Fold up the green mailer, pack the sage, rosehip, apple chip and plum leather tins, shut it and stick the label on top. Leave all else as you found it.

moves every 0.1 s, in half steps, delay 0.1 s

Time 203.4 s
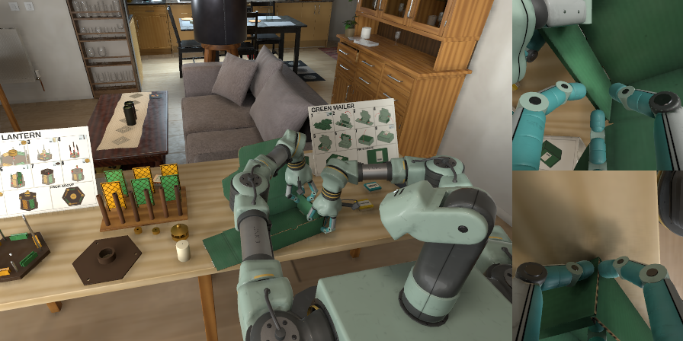C534 R562697456493600506443501418006t500487640i509504641m491504640e632625430 L548681478523596513414527456030t500523647i520488647m480488646e502624406

R496508495 L499546498
Rt499522484i497496499m513479483 Lm500500501
Rt499521485 Lm500500502
Li499500503
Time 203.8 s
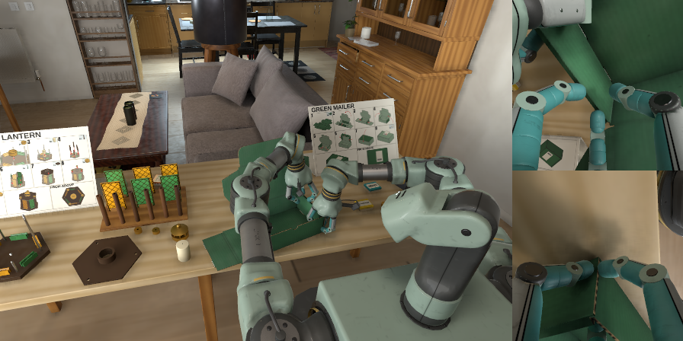C534 R562697456493600507443502418006t500487640i509504640m491503640e632626430 L548682478525596515415529456030t500523647i520488645m480488645e502625407

hold
Li499500504m500500503
hold
Lm500501503
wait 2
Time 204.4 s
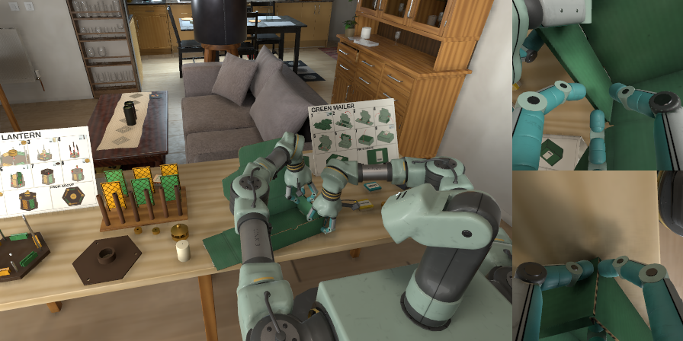C534 R562697456493600507443502418006t500486640i510504641m491503640e632626430 L548681478526596515415530456030t500523647i520488646m481488646e501626407

L499540498i499500503m499501502
L495530496
Rt499522484i498496499m514479483 L494526495
L495526496i499501503
L500528500
Rt499521485 L507528502m499502501
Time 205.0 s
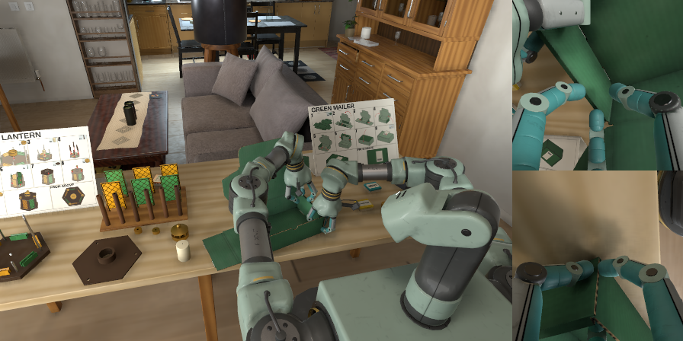C534 R562697456493600507443502418006t500486640i510504641m491503640e632626430 L547681477525596514415529456030t500523647i519487647m481487648e501625406

L508530504i500502502
L507530502m498502501
L500534500i500500502
L492538496i500498502m499499501
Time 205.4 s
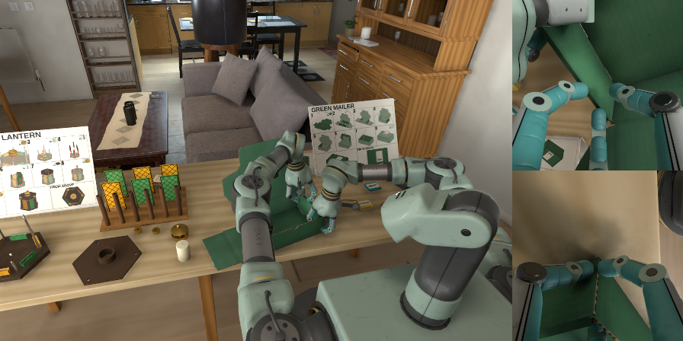C534 R562697456493600507443502418006t500486640i510503641m491503640e632626430 L548681478525596514415529456028t500523647i519491647m480491647e503625407

L489538495i500498501m499498500
Rt499522484i497497499 L489538495i501498501m499498500
L497540500
L504542502
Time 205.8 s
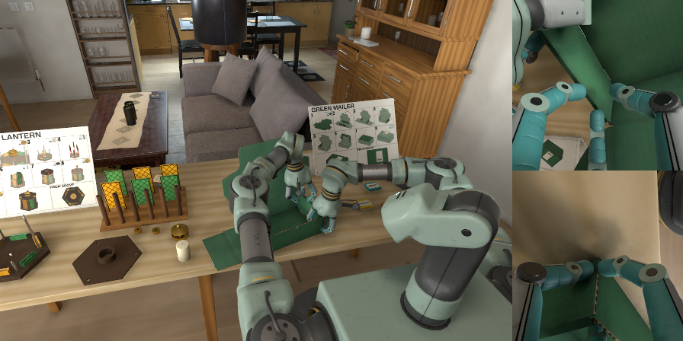C534 R562697456493600507443502418006t500486640i510503641m491503640e632626430 L547681477525596514415529456030t500523647i519487647m480487647e501625406

Rt499521485 L508544504
Lm499502501
L503546500
L496552498m499500502
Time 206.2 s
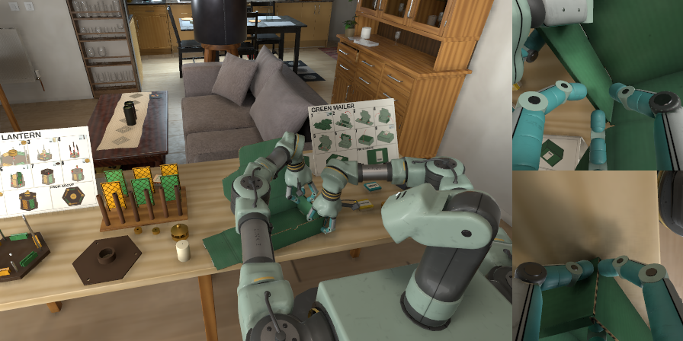C534 R562697456493600507443502418006t500486640i510503642m491503640e632626430 L548681478526596514415529456029t500523647i520489645m480489646e502626407

Rt499522484m515479482 L493556498i500499503
hold
Li500500504
Rt499522484 L499554498
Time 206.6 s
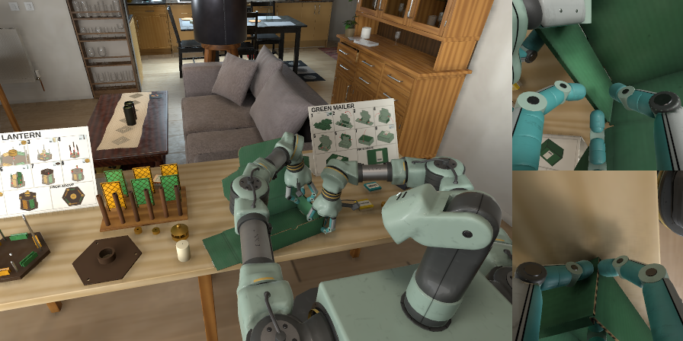C534 R562697456493600507443502418006t500486640i510503642m491503640e631626430 L548681477526595515415530457030t500523647i520488645m480488646e501626407

Rt499522484
Rt499522484 Lm498502503
Rt499522484i498497498
Rt499521485i498497499
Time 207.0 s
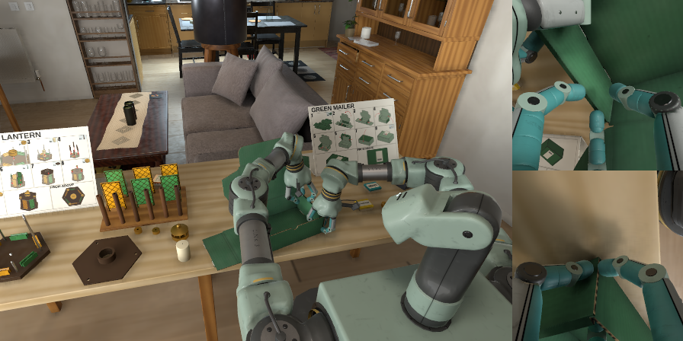C534 R562697456493600507443502418006t500486640i510503641m491503640e631626430 L547681477526595515415530457030t500523647i520487646m480487646e501626406

Rt499521485 Li500502504
Rt499522485i498498499 Lm498503502
R498504497t499522485 L500546500
R498500497t499522485 L500532500496500508500i501502504
R498498494t499522484 L500526500
R498498494t499522484m516479482 L500526500i502502503m499503502
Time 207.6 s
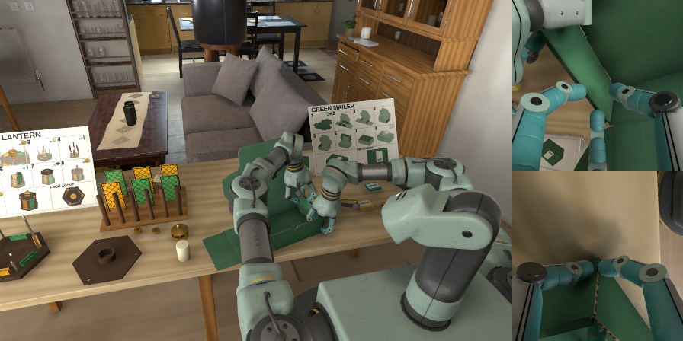C534 R562697456494600507443502418007t500486640i510504641m491503640e631626430 L548681477526596514415529457029t500523647i519488647m480489647e501625407

Rt499522484
Rt499523483 Lm498502501
Rt499523483m516479481
Rt498523483
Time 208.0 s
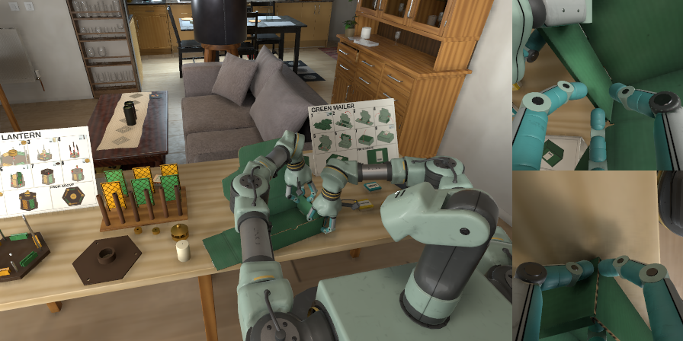C534 R562697456494600507443502418007t500486640i510504642m491503640e632626430 L548681478525596514415529457028t500523647i520489648m481489648e502625407

Rt498523483 Lm497501500
Rt498523483 Li502500502
Rt498523483 Li502500501
Rt498523484
Rt498523484 Lm498501500
Rt498523484
Rt498523484 Li502500502m498500500
Rt498523484
Rt498523484 Lm498500501
Rt498522484 Li503500502
Rt498522484
Rt498523484
Rt498523484 Li503500503
Rt498522484m517479480
Rt498522484
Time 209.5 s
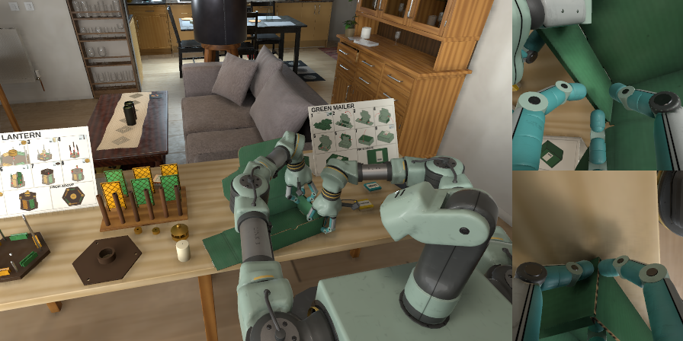C534 R562697456494600507443502418007t500486640i510504642m491503640e632625430 L548681478525596514415528457029t500523647i520488646m481489646e502625407

Rt498522484
Rt498522484
Rt498522484
Rt498522484 Lm498500502
Rt498521486i498498499m518481481
Rt499511493i499499499m508489492
Rt500499500i501500500m500500501
Rt500498500i501501500m499501500
R498498497t500498500i503502500m497502500 Li502500503m497500501
Rt500499500m497502500
hold
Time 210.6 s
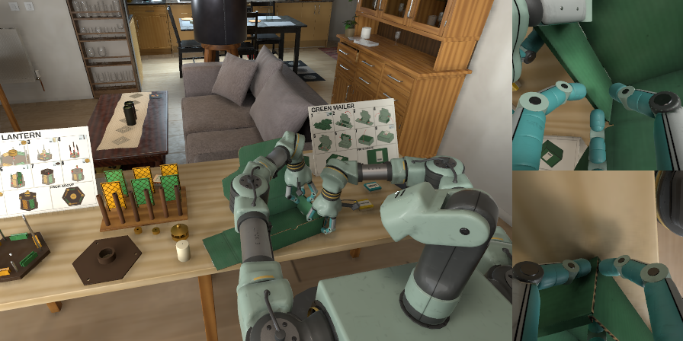C534 R562697455494600507443502418011t500483640i511505641m489504641e632625430 L548681478525596514415528457029t500523647i520488647m481488647e501625406

Lm497501501
hold
Rt500500499
Li504500503
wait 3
Rt500501500
hold
R497500500
Rt500502499
Li505500503
hold
hold
R501484504485510503500t500497501i507504502m494504502
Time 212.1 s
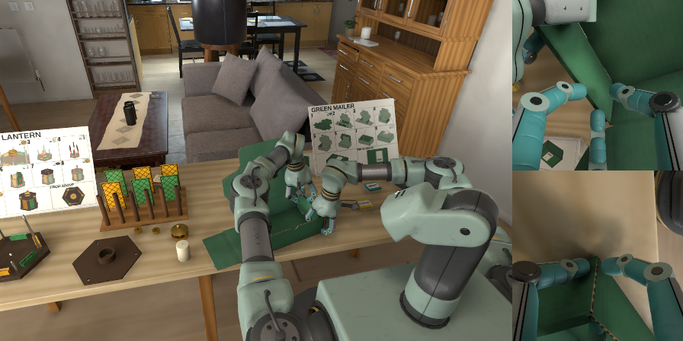C534 R562697455494600507443502418015t500482640i513506641m487506641e631625430 L548681477525596514415528457029t500523647i519489647m480489647e502625407

R504466509470518507500t500491504i510506504m491506504 L496522498t500501500i506499503m496500501
R505444511469520515500t500487505i510507504m490507504 L484496492499502506500
R508432507480516520500t500489505i508506503m491506504 L465470483499506508500t500503500i509498502m494499501
R513420498491516522500t500495502i505505501m493505502 L444458464498516511500i509500502
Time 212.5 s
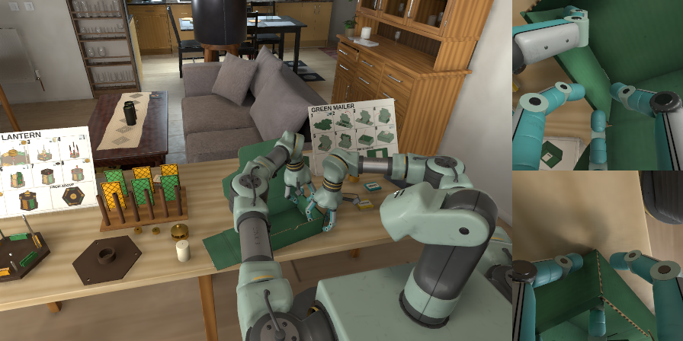C534 R562692456488599493436487424037t500471645i523512645m478512645e632625430 L546681477524596513414527457033t500524647i521486648m478489647e501625406

R518416487495520521500t500497501i505504501m494504501 L431452444501526514500t500503500i503499499m499498499
R527426483489524523500 L424462427502536516500t500503500i499499498m500498499
R534448485479528525500t500497501i504503501m496503501 L431472419500538517500t500503500i498499498m499498499
R544474492470528530500i503502500 L458482412499542516500i499499499
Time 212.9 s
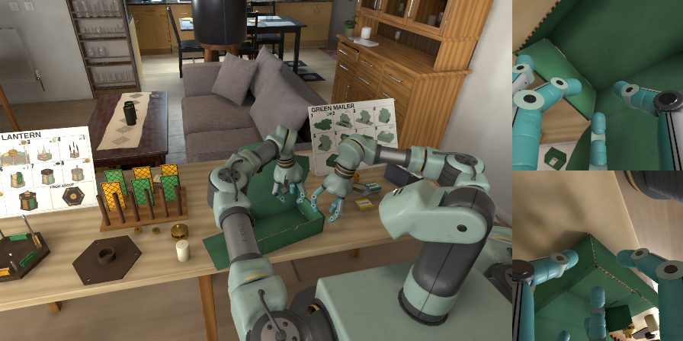C534 R565678455474596491430475433050t500467646i528516646m472516646e642622428 L535674468518598510406520471040t500528647i526486647m476487647e489618403

R549492496464528532500t500496500i504502500m496502500 L492488404499542516500t500502500i501499500m498498500
R550502498460526534500 L520494399498542514500i501499500m499499500
R546506496459526532500 L536494397498540511500t500502500i502499500m499499500
R536510496457528526500t500499500i501501500m499501500 L540496396498540511500i501499500
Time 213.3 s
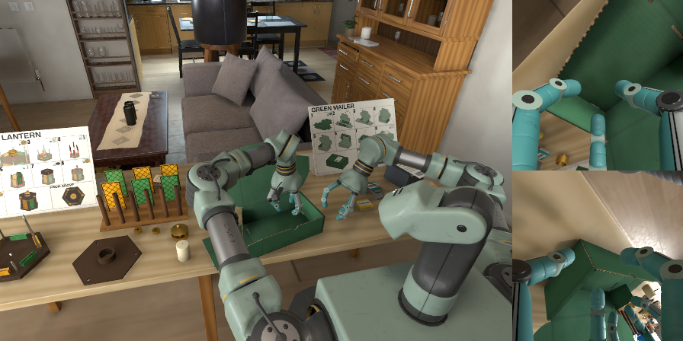C534 R573677454454586477428449453058t500463646i532518647m468518646e654628425 L533673453511599507401511495044t500530647i526485647m474485647e478612398

R525514497456530518500t500499500i501501500m499501500 L544498398498540511500i501499500m499499500
R516516498452530513500 L551500403497542512500
R512518499451530511500t500499500i501501500m499501500 L562504412495544514500
R512520499451530511500 L575508423493546518500
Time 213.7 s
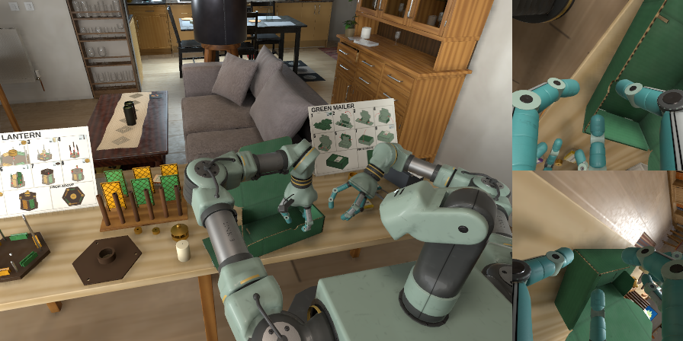C534 R577679454440572466429432482060t500462646i533519647m467519646e660636422 L541673436505600504402504519046t500531647i527484647m473484647e477609397

R512518499454528511500i501500500 L585512433493546520500
R508512497469520508500 L591512438492546523500
L587514443491544522500
L560508461493532515500
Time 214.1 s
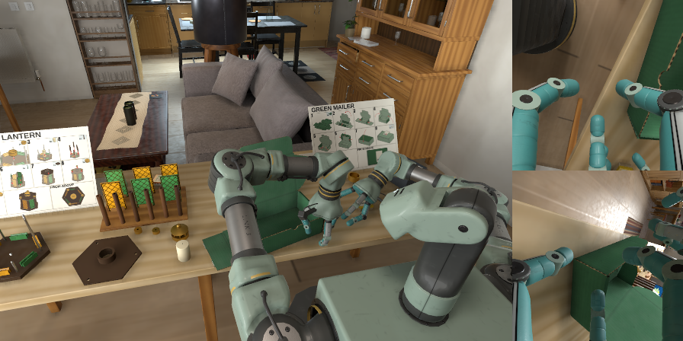C534 R579682454430559459432427509061t500461646i534519647m467520646e661643420 L555675424493600500411494545047t500531647i527484647m473484647e491605401

L529504479
hold
R496498498499500498500
hold
